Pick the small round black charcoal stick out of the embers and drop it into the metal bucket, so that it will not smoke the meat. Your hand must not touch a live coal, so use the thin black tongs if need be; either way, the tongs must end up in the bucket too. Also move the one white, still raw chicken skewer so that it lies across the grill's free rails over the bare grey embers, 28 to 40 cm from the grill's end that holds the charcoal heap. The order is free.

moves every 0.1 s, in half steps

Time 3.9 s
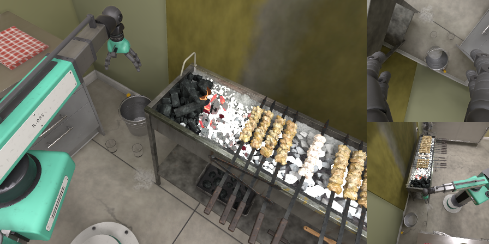C553 R433695478500600500400500507126t518426647i518574647m482574647r482426647e426634454

Rt500501500i500499500m500499500r500501500
R504500487t500509500i500491500m500491500r500509500
R511500464498502500500t500512500i500488500m500488500r500512500
R521500436496506503500t500511500i500489500m500489500r500511500
R530500413496506503500t500507499i500490499m500490499r500510499
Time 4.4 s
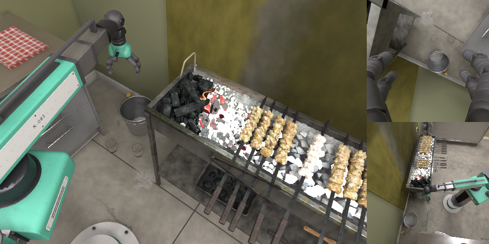C553 R437695468499600498400499509105t518439647i518561647m482561647r482439647e428634448

R533500398496506503500t500506500i500489500m500489500r500511500
R533500394494508503500t500505500i500489500m500489500r500511500
R533500398494508503500t500506500i500488500m500488500r500512500
R535500398494508503500t500507500i500489500m500489500r500511500
R537500397494506503500t500508500i500489500m500489500r500511500
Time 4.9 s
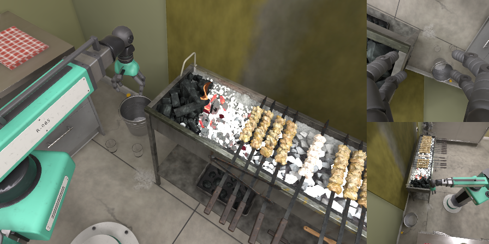C553 R446695439495600494401496516078t518449647i518543647m482543647r482457647e436634423

R538498399494506503500t500509500i500488500m500488500r500512500
R542500401494508501500t500509500i500488500m500488500r500512500
R546498402494508501500t500509500i500488500m500488500r500512500
R551498406494506503500t500511500i500489500m500489500r500511500
R557498409492506503500t500512500i500494500m500494500r500506500
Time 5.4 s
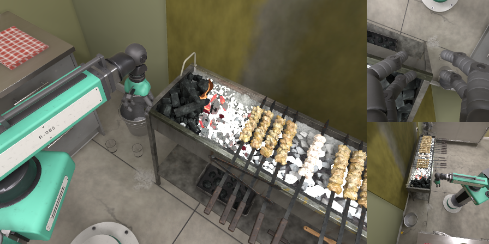C553 R457695415492599491403495522049t518463647i518528647m482528647r482472647e446634401

R562498410492508501500t500512500i500496500m500496500r500504500
R566498415494508501500t500504499i500493498m500493498r500508498
R571498419494506501500t500513496i500478493m500478493r500522493
R578498424494506501500t500503499i500496499m500496499r500503499
R581498429492508501500t500511498i500491497m500491497r500509497
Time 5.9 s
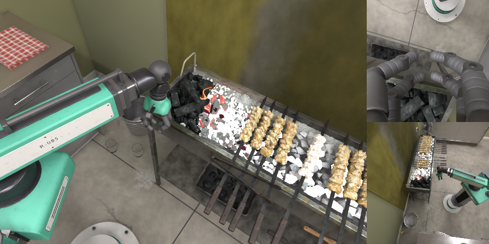C553 R478694389489598486405494530019t518478645i518513644m482513644r482487644e463634384

R585498433492508501500t500497502i500512503m500512503r500488503
R588498437494506501500t500497502
R590498440494506501500
R593498444492508501500r500495501
R595498448492508501500
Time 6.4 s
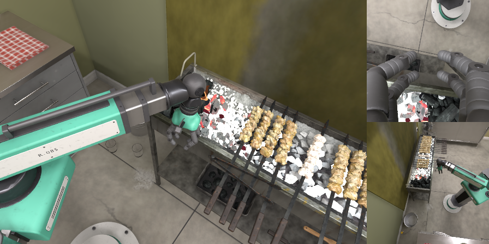C553 R503694372486597481407494537031t518476647i518523646m482523646r482477646e487634374

R595496448494506501500
R595496446494506501500
R595496448492506501500
R595498448492506501500
R595498448494508501500
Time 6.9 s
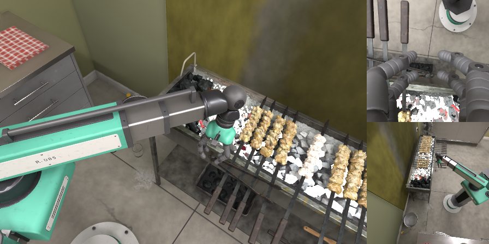C553 R530693358483596477410494543031t518476647i518523646m482523646r482476646e514634365

R595496446494508499500
R593496448494506499500
R593496448492506501500
R595496446492506501500
R595496448494506501500
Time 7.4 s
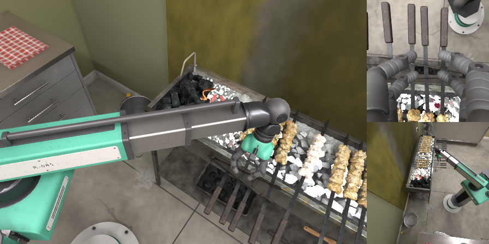C553 R556692343480594473413496549031t518476647i518523646m482523646r482476646e541634356

R595496448494506501500
R595496446494506501500
R595496448494506501500
R593494446492508499500
R590496450492506499500
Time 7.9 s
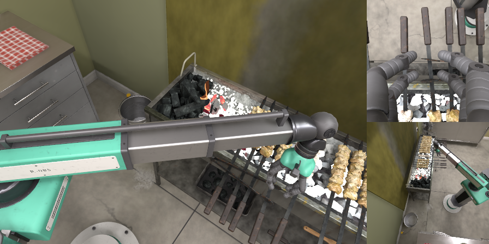C553 R580691329477592469416498555031t518476647i518523646m482523646r482476646e569634345

R580496454494506501500
R565496462496504501500
R551498472496504499500
R530498483
hold
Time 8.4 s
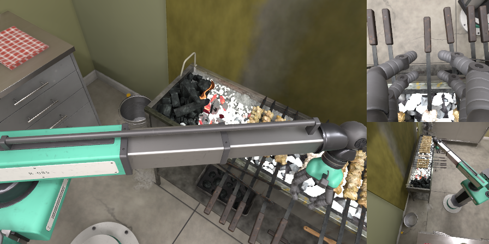C553 R596690320476591466419500558031t518476647i518523646m482523646r482476646e586634339

hold
hold
hold
R500504500
R500516500e502516500
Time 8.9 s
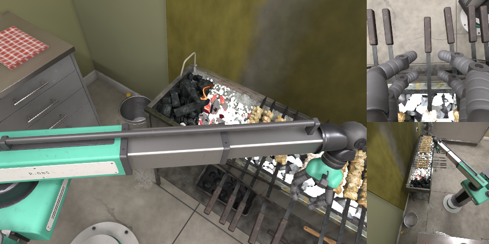C553 R596691320476591466419500558031t518476647i518523646m482523646r482476646e586634339

R500534500e502532500
R500548500e500542498
R500556500e497544494
R500556500e497544496
R500554500498500502500e500544498
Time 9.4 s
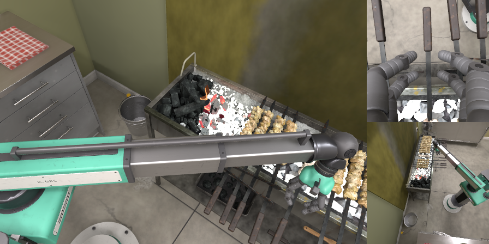C553 R596703320477592467419500558031t518476647i518523646m482523646r482476646e585645338

R500554500e502542500
R500550500e502544500
R500542500e505542505
R502526502e505528505
hold
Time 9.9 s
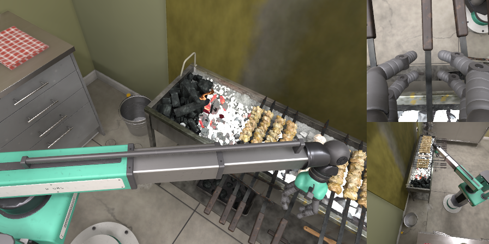C553 R596713320476591466419500558031t518476647i518523646m482523646r482476646e586657339

hold
R498498500
hold
hold
R500500498
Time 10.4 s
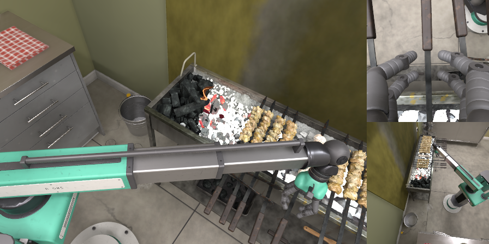C553 R596712320476591466419500558031t518476647i518523646m482523646r482476646e586656339

R501500496500498500500
hold
hold
hold
R500506500
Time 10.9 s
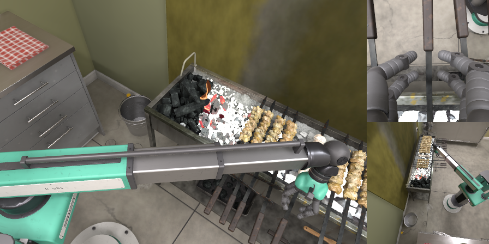C553 R596712319476591466418500557031t518476647i518523646m482523646r482476646e586656338

R500520500e500520498
R500536500e500534498
R500546500e498542498
R500548500e498544498
R500540500e500540500
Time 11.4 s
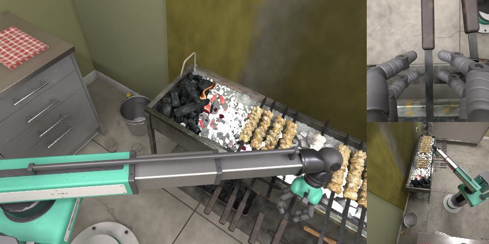C553 R596723319476591466418500557031t518476647i518523646m482523646r482476646e586666338

R500524500e500526500
R500508500
hold
hold
hold
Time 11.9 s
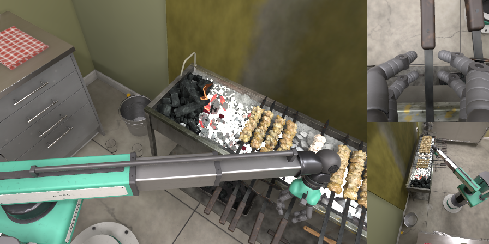C553 R596725319476591466418500557031t518476647i518523646m482523646r482476646e586669338

Rt500504500i500498501m500498501r500503501
Rt500505500i500496500m500496500r500504500
Rt500505500r500505500
Rt500505500i500495500m500495500r500506500
Rt500505500i500496500m500496500r500505500
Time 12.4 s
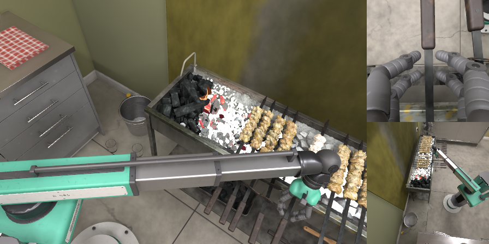C553 R596725319476591466418500557021t518482647i518519646m482519646r482481647e586669338

Rt500505500i500496500m500496500r500505500
Rt500505500i500495500m500495500r500505500
Rt500505500r500505500
Rt500505500i500495500m500495500r500505500
Rt500505500i500495500m500495500r500505500
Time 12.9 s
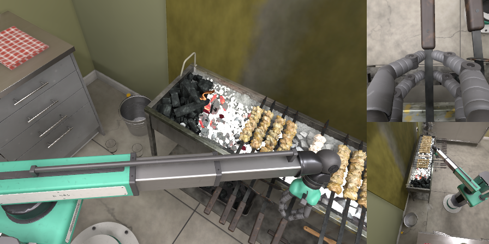C553 R596725319476591466418500557007t518490647i518513647m482513647r482488647e586669338

Rt500505500i500495500m500495500r500505500
Rt500500499i500499500m500499500r500506500
Rt500504498i500494498m500494498r500506498
Rt500513493i500482491m500482491r500517490
Rt500520489i500472484m500472484r500527483
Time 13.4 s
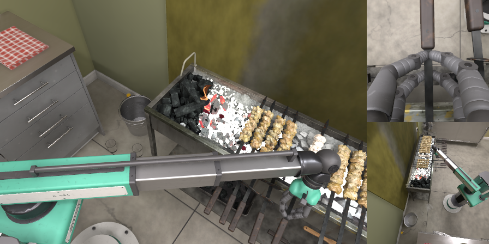C553 R596725319476591466418500557000t518495645i518509646m482509646r482493647e586669338

Rt500514493i500478489m500478489r500522488
Rm500480489r500520488
hold
hold
R500500500
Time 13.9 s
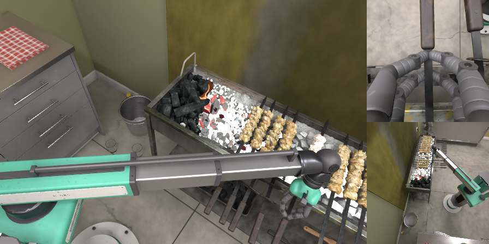C553 R596724319476590465418500557000t518495645i518509646m482508646r482494646e586669339

R500488500e497486496
R500472500e497470496
R500458500t500515492i500477487m500479488r500522487e498460498
R500448500t500517491i500474485m500475486r500525485e500456500
R500444500t500519489i500471483m500472483r500528482e500456502
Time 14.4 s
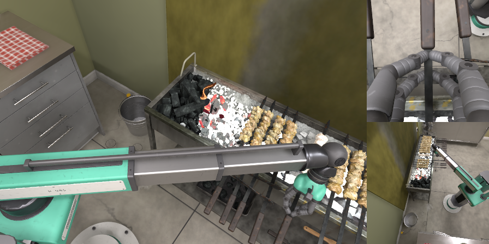C553 R596714319474589463418500557000t519495645i518509646m482509646r482493647e587661340

R500448500507500495500t500520489i500470482m500471482r500530481e498456498
R500450500511500492500e495456495
R500450500r500529481e495456495
R500454500511500492500e495456495
R500464500e490460489
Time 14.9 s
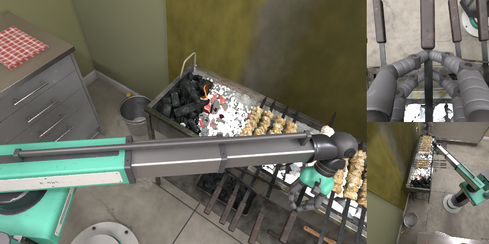C553 R596703319475590464418500557000t519495645i518509646m482508646r482493646e587648339

R498480500e493476491
R498498500507500495500e495496495
Re497508496
hold
hold
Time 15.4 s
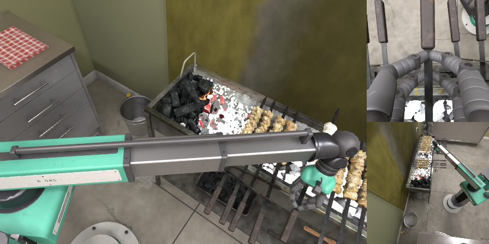C553 R596700319476591466418500557000t519495645i518509646m482508646r482493646e586645339

R484502513
R463502526e463504522
R441504541e440506535
R427506551e428506543
R419504554e420506544
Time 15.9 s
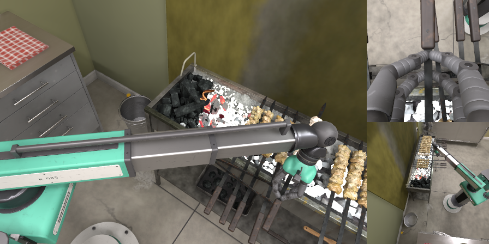C553 R582700329476591465418500557000t519495645i518509646m482508646r482493646e574645346

R419502556e422504546
R421504556e422504546
R421504556e424506546
R421504556e424506544
R421504556e424506544
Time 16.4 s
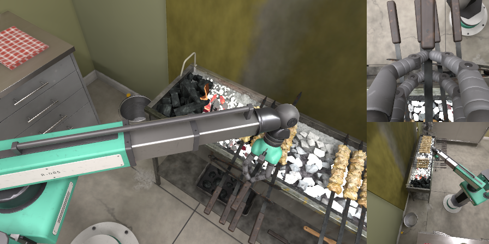C553 R560700345476591465418500557000t519495645i518509646m482508646r482493646e552644359

R421504556e424506544
R421504554e425506541
R421504554e425506541
R421504556508502497500e427506541
R421504556508504497500e429506541
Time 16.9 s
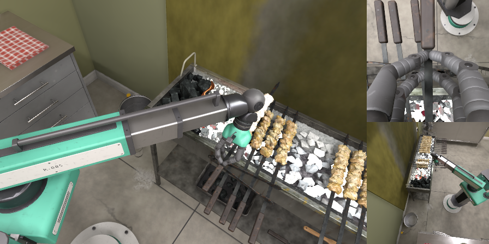C553 R540700359476591466418500557000t519495645i518509646m482508646r482493646e531644372

R421504556506504497500e429506543
R421504556506504497500e429506543
R423504554506504497500e431506540
R428504549506504497500e437506538
R436504544e444506533
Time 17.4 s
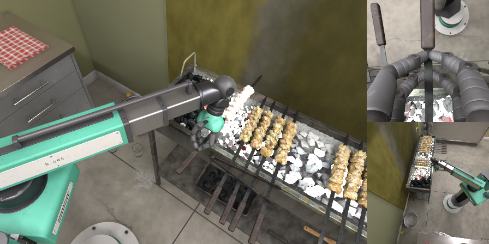C553 R517700375475591466420500560000t519495645i518509646m482508646r482493646e512644383

R451504536506502497500e457506525
R465504525506502497500e472506518
R484504513e487506508
Re498506500
R500504500e502506498
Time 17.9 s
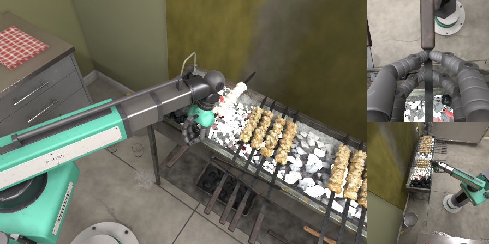C553 R511700379475591467421500561000t519495645i518509646m482508646r482493646e504644388

Re502506498
hold
hold
R500506500e502508500
R500514500e502516500
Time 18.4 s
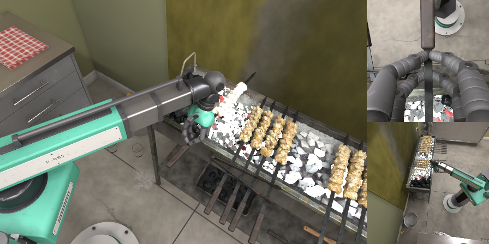C553 R511701379474591467421500561000t519495645i518509646m482508646r482493646e505644388

R500528500e500526500
R500542500e497536496
R500552500e497542494
R500556500e497544494
R500554500e497544496
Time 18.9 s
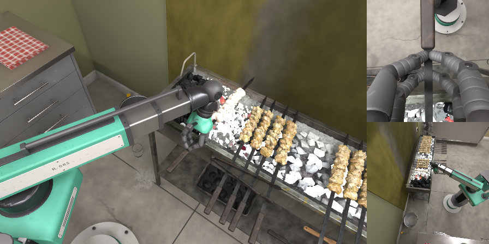C553 R511711379475591468421500561000t519495645i518509646m482508646r482493646e504654387

R500552500e497544496
R500552500e500542498
R500550500t499520488r501528482e500544498
R500542500e502544500
R500528500e502532502
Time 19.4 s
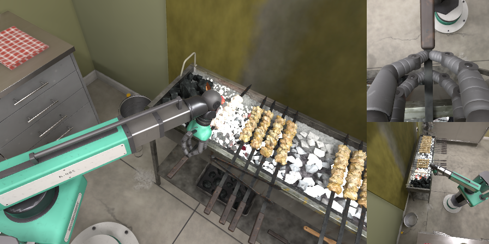C553 R511723379474591467421500561000t519495645i518509646m482508646r482493646e505666388

Re500514500
hold
hold
hold
R500502500504500497500t500505497i500486493
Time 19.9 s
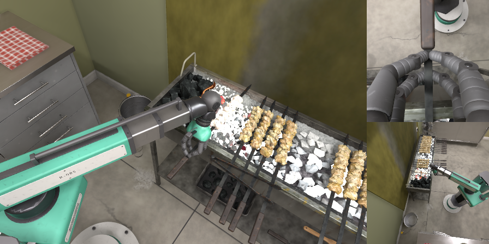C553 R511723379475591467421500561000t519495645i518509646m482508646r482493646e504667388

Rt500491499i500505499m500482490r500518490
Rt500493498r500518491
Rt500492498i500505499m500483491
Rt500488500i500506499
Rt500485503i500508501
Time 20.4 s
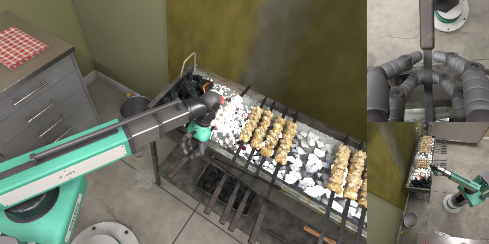C553 R511724379475592468421500561013t519485643i518514644m482507645r482494646e504667387

Ri500510502
hold
R500500500
hold
hold
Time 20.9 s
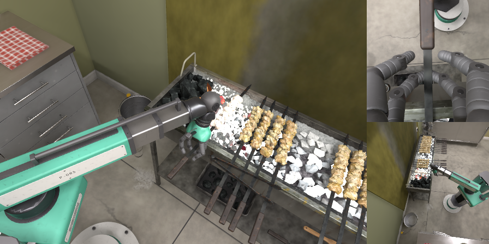C553 R511724379476592469421500561034t519473646i518523645m482507645r482494646e504667387

R500502500e507510509
R500510500e507516507
R500516500e507522507
R500512500498500502500e507518507
R500504500496500503500t500501501i500502501e507510505
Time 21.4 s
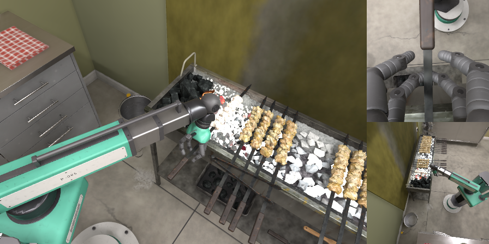C553 R511726379475591468421500561034t519473646i518523645m482506645r482495646e504670387

hold
R500500500i500502501
hold
Rm500494497r500507496
Rm500507500r500495499
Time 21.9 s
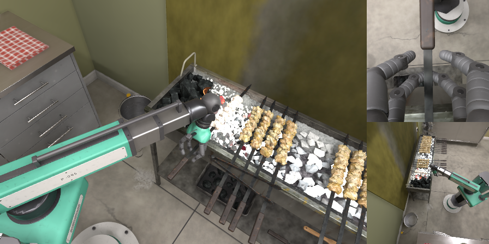C553 R511726379475591467421500561035t519474647i518525647m482507645r482495646e504670388

Rr500495499
Rm500507501r500494500
Rm500509502r500492501
Rm500509501r500492501
Rm500509501r500491501
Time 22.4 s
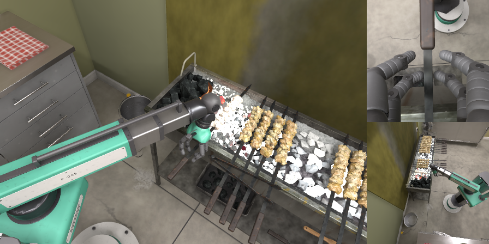C553 R511726379475591467421500561035t519474647i518525647m482519646r482484646e504670388

Rm500509501r500491501
Rr500491501
hold
hold
Rr500498500
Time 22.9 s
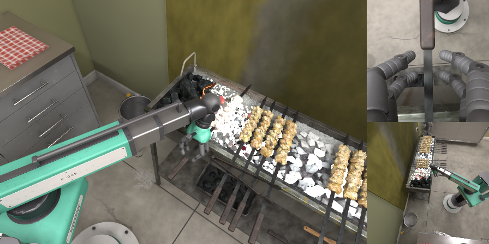C553 R511726379475591467421500561036t519474647i518525647m482526647r482475647e504670388

hold
hold
R500494500
R500480500e502482500
R500464500e502466500
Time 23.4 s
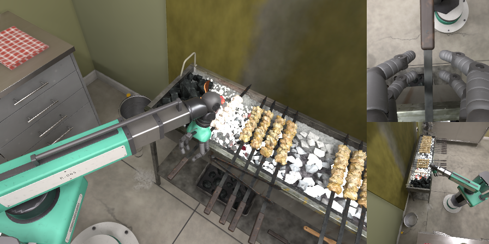C553 R511723379475591467421500561036t519474647i518525647m482526647r482474647e505668388

R500450500e504458501
R500444500e507456505
R500442500e507456505
R500446500e504456501
R500450500e500458498
